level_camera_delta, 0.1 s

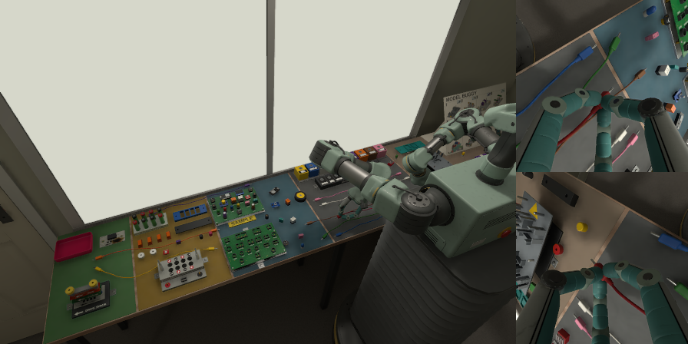R 772 1039 1028, 55 81 20, -76 59 -28, 4, tips 0 -7 143, 11 3 144, -11 3 144. L 344 1039 864, -55 81 -21, -76 -58 -29, 4, tips 0 7 142, 11 -3 144, -11 -3 144. Base. Camera 1099, -1 67 74, 100 2 0

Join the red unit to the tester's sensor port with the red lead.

R500499500500500500496t500503499i483497491m517497491 L500499500500500500496t500496498i486505492m514505492 B500500500
